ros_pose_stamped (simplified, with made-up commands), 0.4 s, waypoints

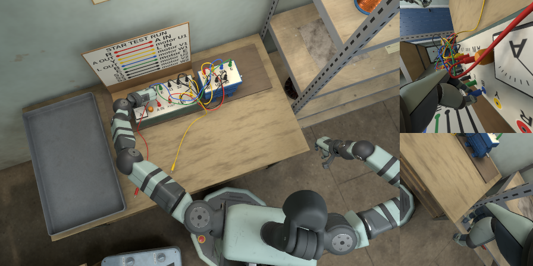R 382 -258 971, -28 -16 -94, 81 49 -33, 17, tips 13 18 104, 13 60 105, 5 36 63, -8 34 56. L 589 493 948, 72 12 -68, -17 99 0, 1, tips 13 -29 105, 13 -48 107, 6 -38 52, -8 -36 47. Base. Camera 96 211 2268, 24 3 -97, 11 -99 0
right_pose: {position: {x: 0.3824, y: -0.2575, z: 0.9714}, orientation: {x: -0.482, y: -0.860, z: 0.143, w: 0.084}}
right_gripper: {position: 0.0173}
right_thumb: {thumb_x: 0.0126, thumb_y: 0.0184, thumb_z: 0.1044}
right_index: {index_x: 0.0126, index_y: 0.0604, index_z: 0.1051}
right_middle: {middle_x: 0.0050, middle_y: 0.0363, middle_z: 0.0628}
right_ring: {ring_x: -0.0083, ring_y: 0.0336, ring_z: 0.0555}
left_pose: {position: {x: 0.5892, y: 0.4934, z: 0.9478}, orientation: {x: -0.077, y: 0.914, z: 0.032, w: 0.396}}
left_gripper: {position: 0.0014}
left_thumb: {thumb_x: 0.0125, thumb_y: -0.0289, thumb_z: 0.1053}
left_index: {index_x: 0.0132, index_y: -0.0479, index_z: 0.1066}
left_middle: {middle_x: 0.0055, middle_y: -0.0380, middle_z: 0.0524}
left_ring: {ring_x: -0.0085, ring_y: -0.0361, ring_z: 0.0467}
base: {forward: 0.0000, left: 0.0000, turn_left: 0.000}

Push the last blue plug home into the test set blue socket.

right_pose: {position: {x: 0.3829, y: -0.2570, z: 0.9715}, orientation: {x: -0.482, y: -0.860, z: 0.144, w: 0.084}}
right_gripper: {position: 0.0175}
right_thumb: {thumb_x: 0.0127, thumb_y: 0.0183, thumb_z: 0.1044}
right_index: {index_x: 0.0125, index_y: 0.0604, index_z: 0.1051}
right_middle: {middle_x: 0.0057, middle_y: 0.0363, middle_z: 0.0632}
right_ring: {ring_x: -0.0083, ring_y: 0.0334, ring_z: 0.0556}
left_pose: {position: {x: 0.5903, y: 0.4921, z: 0.9451}, orientation: {x: -0.077, y: 0.915, z: 0.033, w: 0.394}}
left_gripper: {position: 0.0000}
left_thumb: {thumb_x: 0.0154, thumb_y: -0.0536, thumb_z: 0.0955}
left_index: {index_x: 0.0183, index_y: -0.0228, index_z: 0.0954}
left_middle: {middle_x: 0.0055, middle_y: -0.0381, middle_z: 0.0523}
left_ring: {ring_x: -0.0084, ring_y: -0.0361, ring_z: 0.0466}
base: {forward: 0.0003, left: 0.0000, turn_left: 0.000}
